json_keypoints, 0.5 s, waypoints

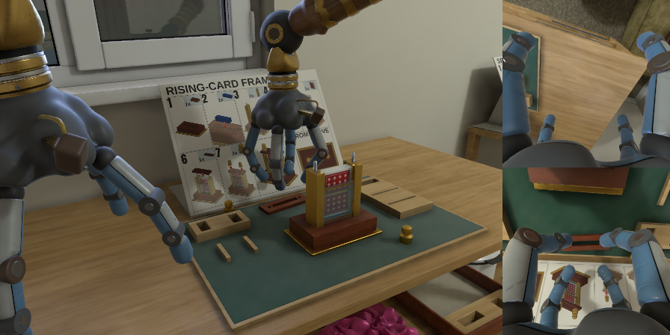R 757 -276 832, -2 1 -100, 73 68 0, 68, tips 0 -44 179, 44 0 179, 1 44 178, -44 0 179. L 547 144 906, 1 -10 -100, -83 56 -7, 195, tips 0 110 179, 110 0 179, 0 -110 179, -110 0 179. Base. Camera 154 155 1127, 81 -47 -35, -52 -85 -5
{"right": {"points": [759.1, -276.8, 952.0, 725.0, -305.6, 832.2, 789.6, -245.5, 831.9], "thumb": [0.0, -44.0, 178.6], "index": [43.7, -0.2, 178.7], "middle": [0.6, 43.9, 178.4], "ring": [-43.7, -0.2, 178.6]}, "left": {"points": [545.3, 155.3, 1025.2, 457.8, 203.4, 898.6, 636.2, 83.6, 913.0], "thumb": [0.0, 109.8, 178.8], "index": [109.8, 0.0, 178.8], "middle": [0.0, -109.8, 178.8], "ring": [-109.8, 0.0, 178.8]}, "base": [0.0, 0.0, 0.000]}

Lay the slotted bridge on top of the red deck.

{"right": {"points": [760.7, -277.9, 894.6, 729.3, -308.6, 774.6, 791.7, -246.2, 774.7], "index": [44.6, -0.3, 179.6], "middle": [-0.4, 44.8, 179.4], "ring": [-45.2, -0.2, 179.2]}, "left": {"points": [544.7, 155.1, 1025.8, 457.3, 203.2, 899.1, 635.7, 83.4, 913.6]}}
